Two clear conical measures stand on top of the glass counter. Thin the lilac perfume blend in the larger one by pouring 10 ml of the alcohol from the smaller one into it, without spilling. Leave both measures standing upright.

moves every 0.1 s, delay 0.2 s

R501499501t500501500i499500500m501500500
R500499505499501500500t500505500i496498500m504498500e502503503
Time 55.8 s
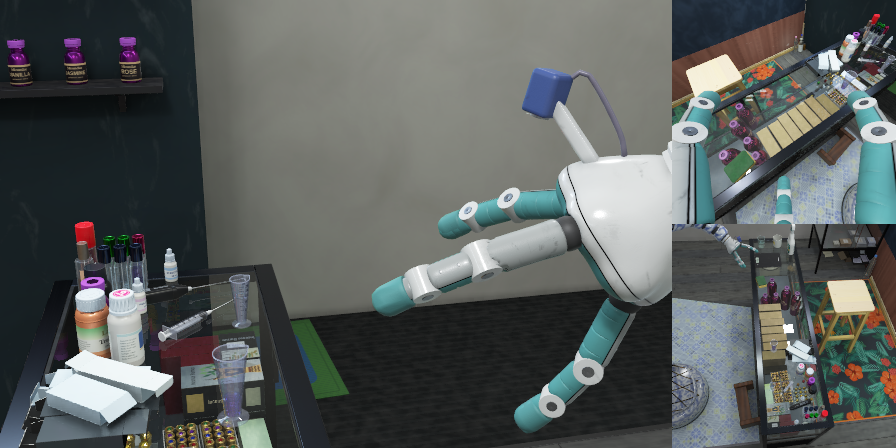C519 R518549357426561528560543567142t500418647i571541647m429541647e607476385

R498501513498501500500e504509509
R494503524496502501500t500504500i496498500m504498500e507513518
R491505535493504501500t500503500i497498500m503498500e504511525
R491505534494504501500t500501500i500499500m500499500e504511524
R495504523496503501500t500509502i487493503m513493503e504510516
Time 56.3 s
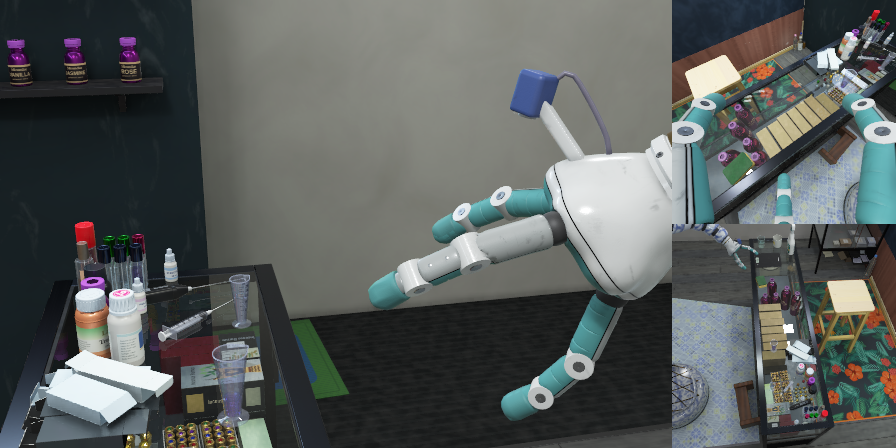C519 R517549361426562527561545565136t500424647i566538647m434538647e608478388

R498501510498501501500t500501500i499500500m501500500e505511508
Rt500511502i485492502m515492502e505512503
Rt500497499i503501499m497501499e505514502
Rt500507501i490494501m510494501
Rt500494498i509505497m491505497
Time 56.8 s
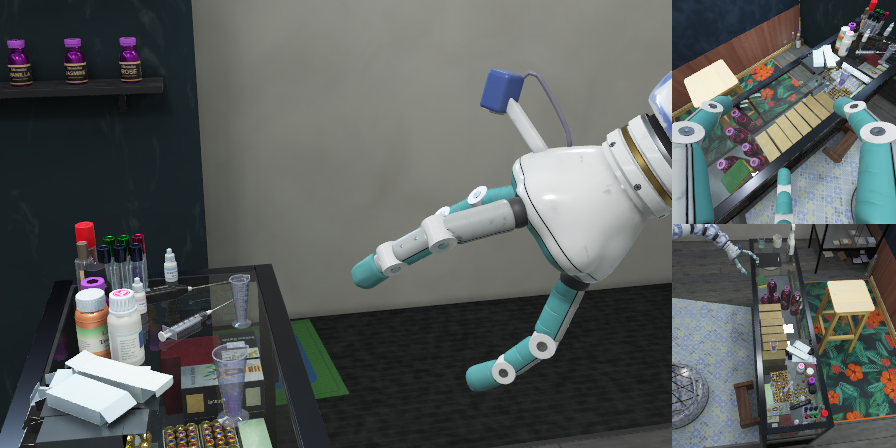C519 R515551368426562526563549561115t500432648i555532649m445532649e610482395

hold
Ri509505498m491505498e504519502
hold
hold
hold
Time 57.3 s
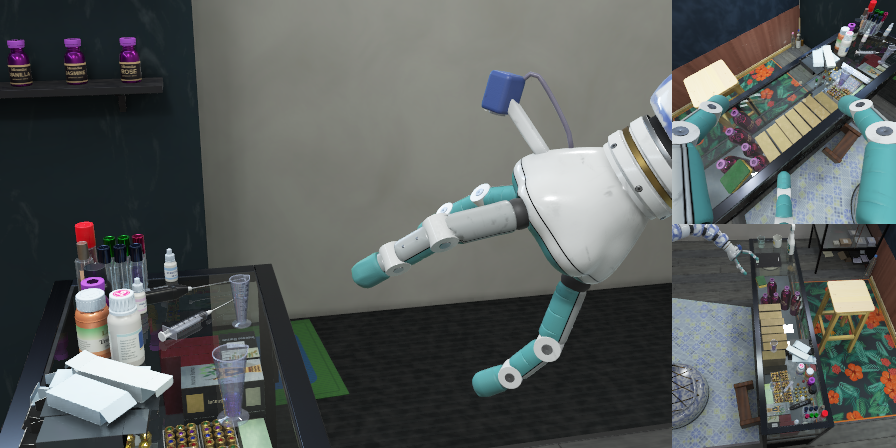C519 R515551368426562527563549561130t500427647i563536647m437536647e611485395

hold
hold
Re500529506
Re500534508
Re499536509
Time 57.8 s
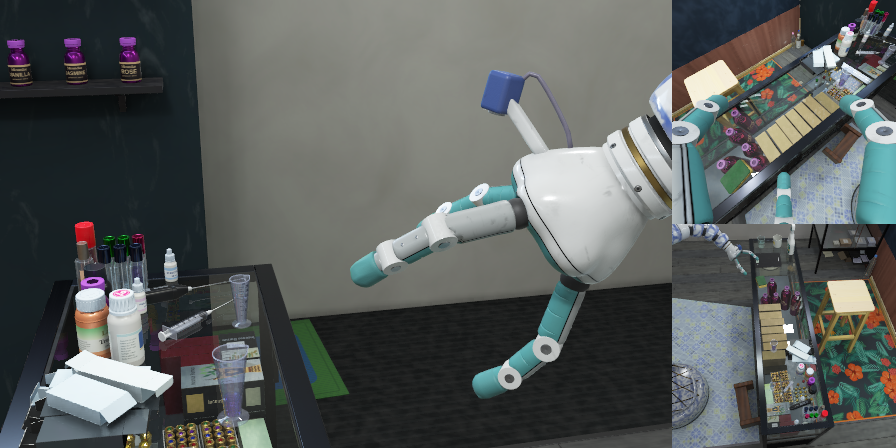C519 R515551368426562527563549561131t500426646i564537647m436537647e612489396

Re498530509
Re496524507
Re495519506
Re493519505
Re493518507
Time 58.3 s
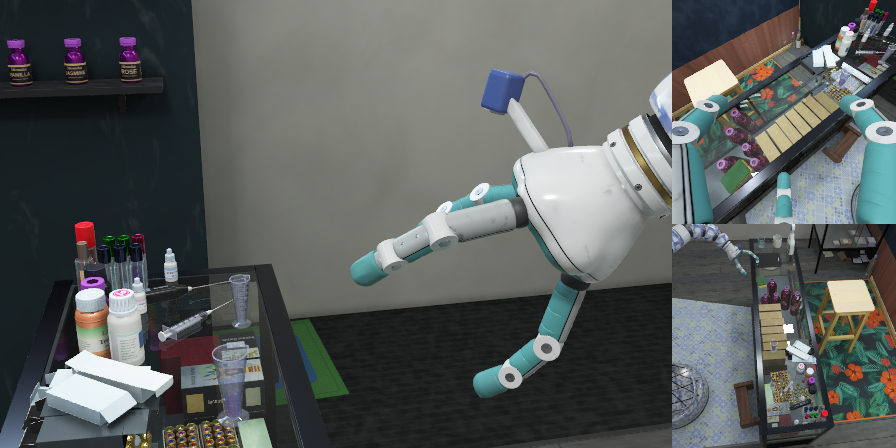C519 R515551368426562526563549561131t500426646i564537647m436537647e611500399

Re491519506
Re490519506
Re489518505
Re490516505
Re489516505
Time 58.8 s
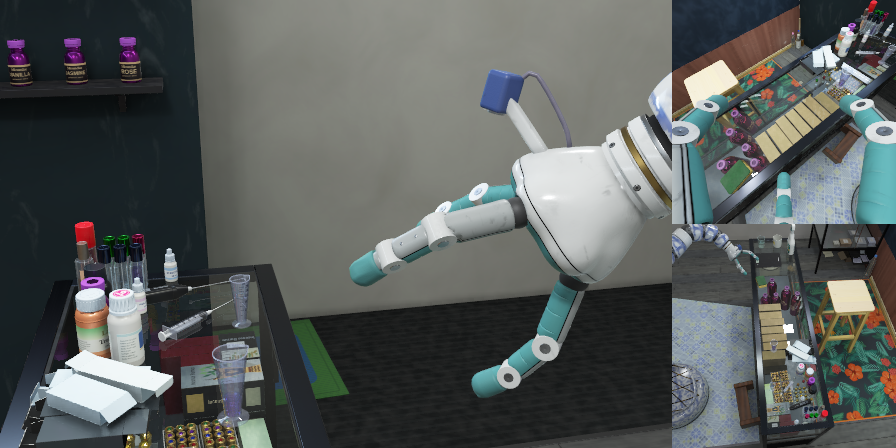C519 R515551368426562526563549561131t500426646i564537647m436537647e608508402

Re489515504
Re490513503
Re490514504
Re491512502
Re492511501
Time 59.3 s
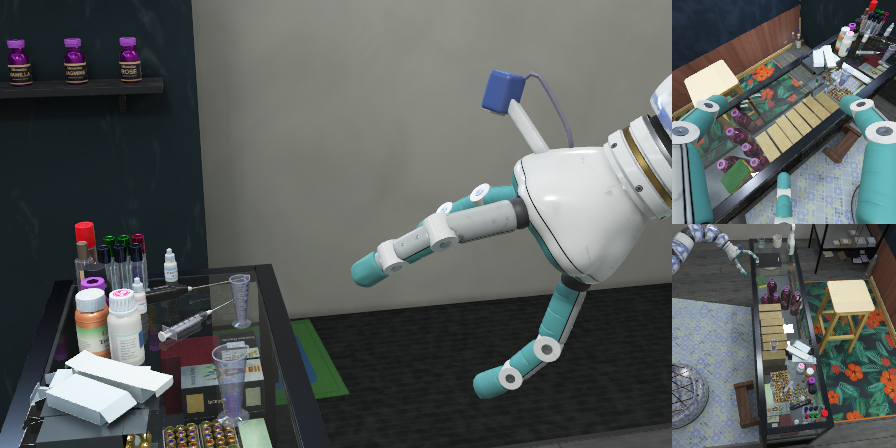C519 R515551368426562526563549561131t500426646i564537647m436537647e604515404

Re492511500
hold
Re495508501
Re496507500
Re496508500
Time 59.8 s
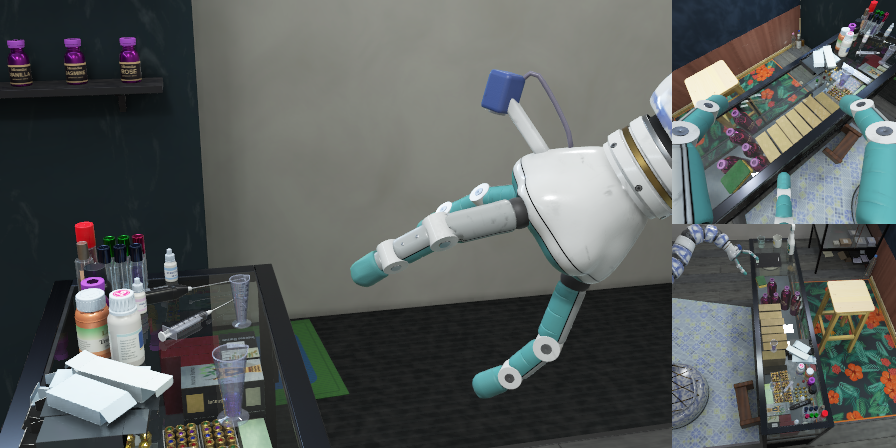C519 R515551368426562526563549561131t500426646i564537647m436537647e601520405

hold
Re497508499
hold
Re497509498
hold
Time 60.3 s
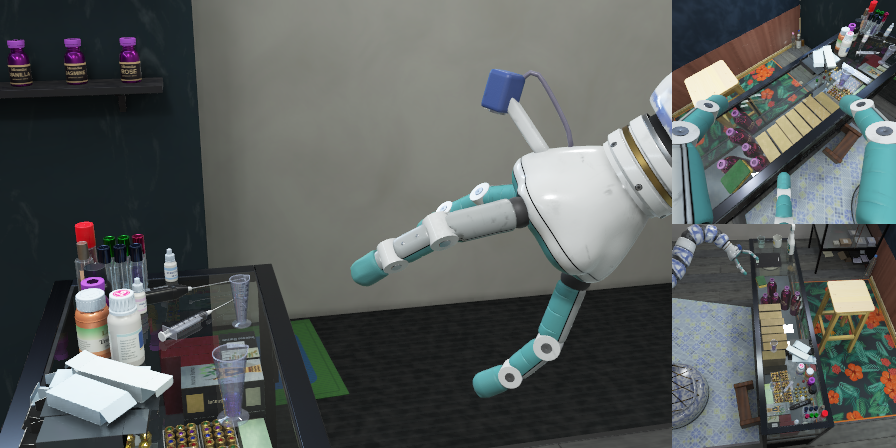C519 R515551368426562526563549561131t500426646i564537647m436537647e599522405

hold
hold
Re501506498
R501500501
hold
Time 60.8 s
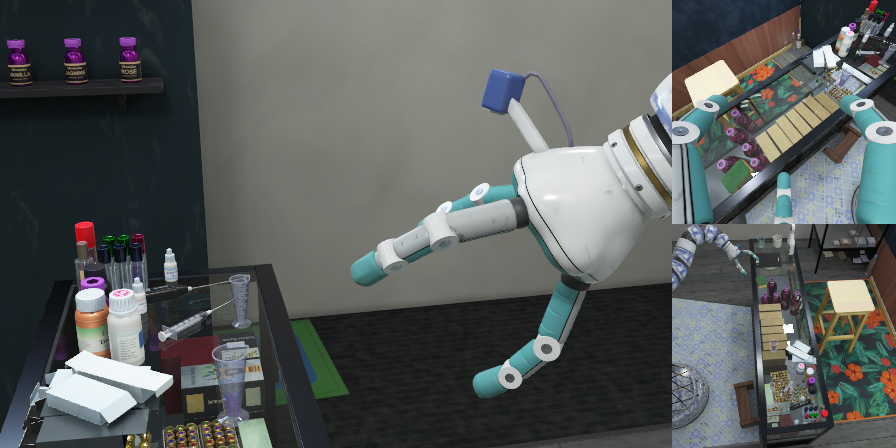C519 R515551368426562526563549561131t500426646i564537647m436537647e599525404

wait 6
Re504507494
Re505507494
Re506508493
Re506508493
Re507507493
Re508507492
Re508507492
Re509507492
Re509506492
Re510505492
Re511505492
Re511504492
Re511503492
Re512502492
Re512501492
Re512499493
Re512498493
Re512497494
Re512495494
Re512493495
Re512492496
Re511490497
Re511488498
hold
hold
hold
Re507479502
R501499501
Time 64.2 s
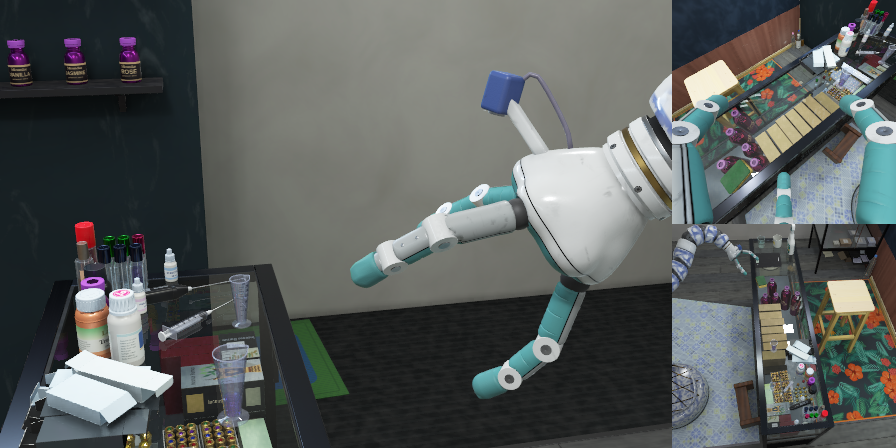C519 R515551368426562526563549561131t500426646i564537647m436537647e599526404

Re504477505
Re500479506
R501497501e495513498
R500500504499500500500t500502500i499500500m501500500
R496502517496502501500t500508501i492495502m508495502
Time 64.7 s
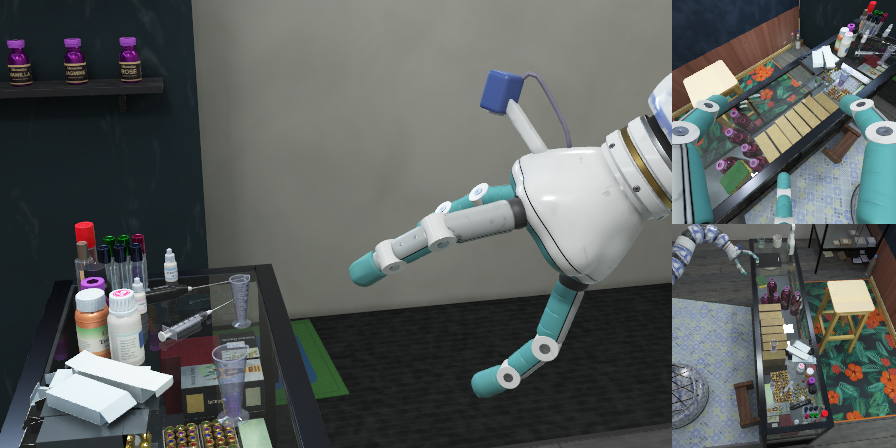C519 R515551368426562527563548561131t500426646i564537647m436537647e600520405

R492499532491505501500t500502500i499500500m501500500
R488504545488508501500t500508501i489494502m511494502
R486507550486509501500t500501500i501500499m499500499e491536530
R485510554484511501500t500511501i485491501m515491501e517531518
R483511559482513501500t500501499i500500498m500500498e537513512
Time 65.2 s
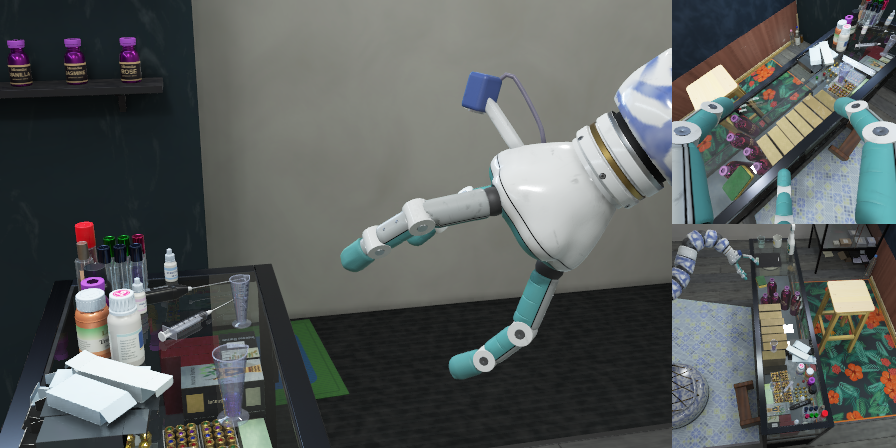C519 R513553377427564524565555553116t500433647i557533648m443533648e595531411

R481508568477516502500t500506500i491495500m509495500
R478506580473520502500t500498499i503502498m497502498e546481528
R475504591469523502500t500505500i492495499m508495499
R473501598465526501500t500501499i502501499m498501499
R470497601462529501500t500507500i492496500m508496500e527463536
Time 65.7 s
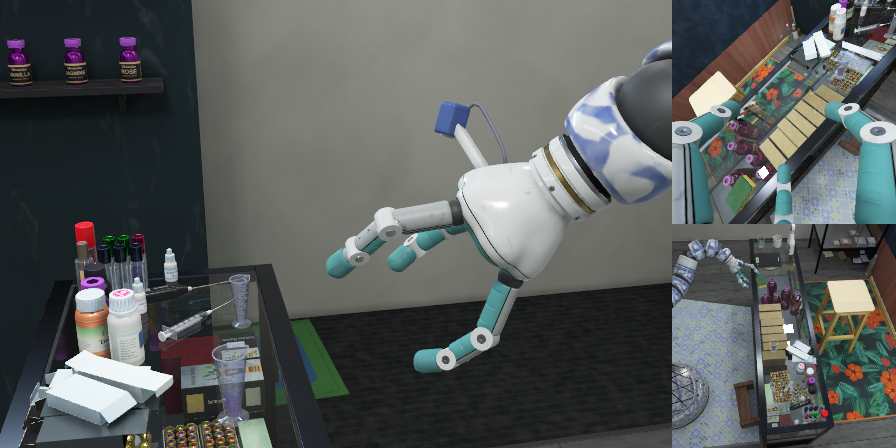C519 R509560386427565522567561542103t500438647i551529647m449529647e598541417

R469496604461531501500t500502500i502501500m498501500
R469500603461532500500t500504500i499499500m501499500
R470500597463532500500t500503500i495497500m505497500
R474505586468530500500t500502500i497498500m503498500
R482509563475524499500t500503500i498499500m502499500
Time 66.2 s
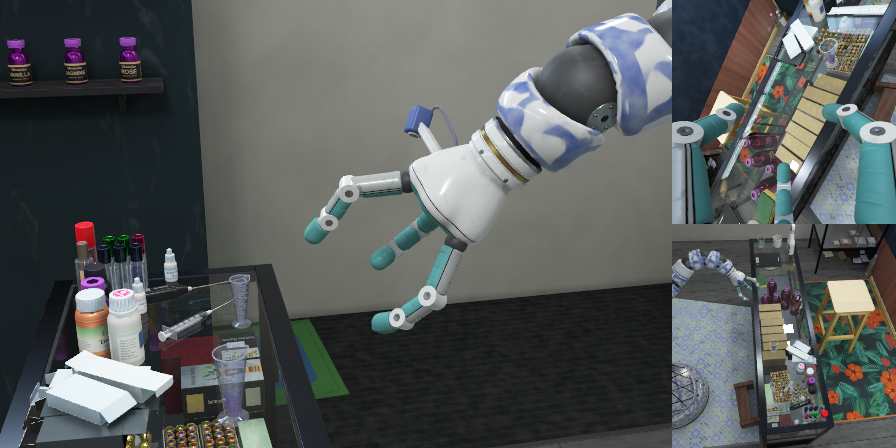C519 R503562408431571515572569504094t500445647i547527647m453527647e606538425

R488510542481519500500t500507500i491495499m509495499
R490509533483517500500t500502500i498499500m502499500
R490507533483517500500t500505499i494497499m506497499
R491507532483517499500t500515498i483491497m517491497
R491508532484517499500t500505500i498499500m502499500
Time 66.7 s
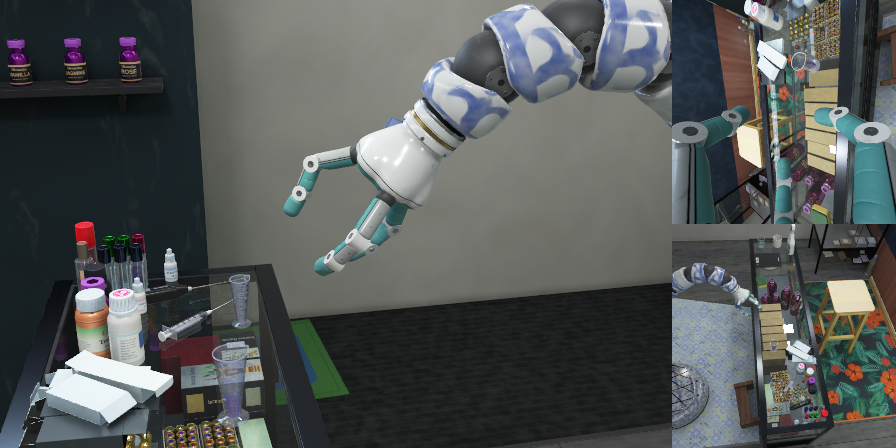C519 R495566433436576511566562457079t500450647i540523647m460523647e603534435

R492509530484518499500t500501501i500500501m500500501e482511515
R491508531484518499500t500500501e480512516
R492508530485518498500e481509515
R492507529485518498500t500504500i498498500m502498500
R492507528485519498500t500506499i491495498m509495498
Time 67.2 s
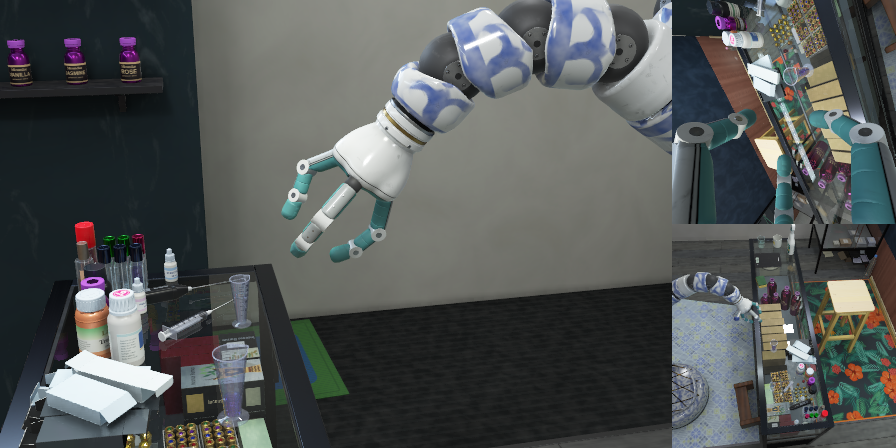C519 R491570446439579508552547428066t500458647i535520647m465520647e597536441

R491507528486519499500t500503500i497498500m503498500
R491508527486519499500t500506499i493496499m507496499
R492508526486519498500t500515496i483490494m517490494
R492507526486520498500t500504501i498499501m502499501
R492507526487520498500t500507499i492495498m508495498e481507515
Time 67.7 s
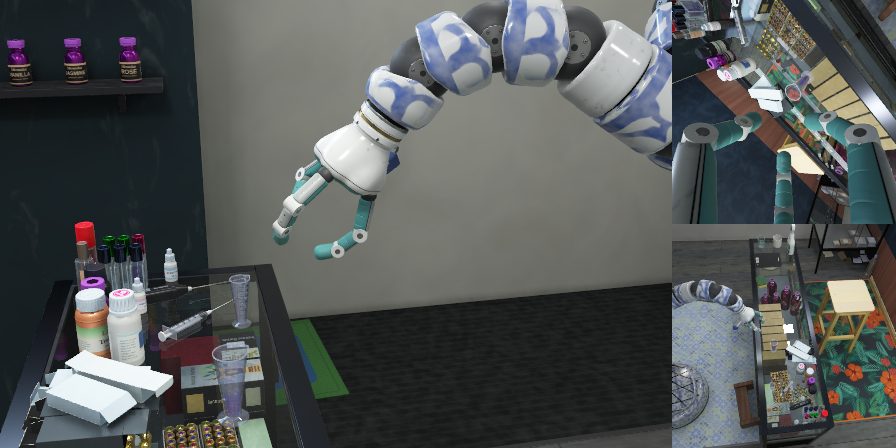C519 R487574458443582506531528409049t500466646i528516646m472516646e590537446

R492507525487520498500t500497502i506503503m494503503e481509516
R493508525488520498500e482507515
R493507525488521499500e483501512
R492507524489521499500
R492507524489522499500
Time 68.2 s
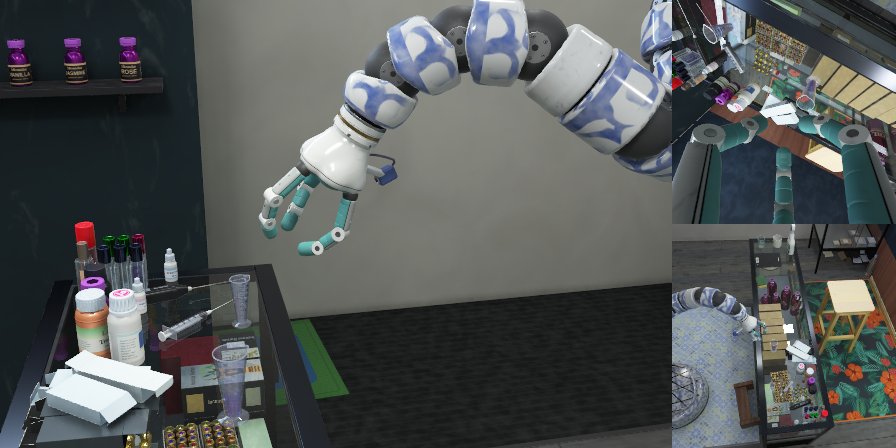C519 R483578469448585506503509400041t500471646i524514646m476514646e583539452

R492508524489521499500
R493508523490521499500
R493508523490522499500
R493508522490522499500
R493508522491522500500
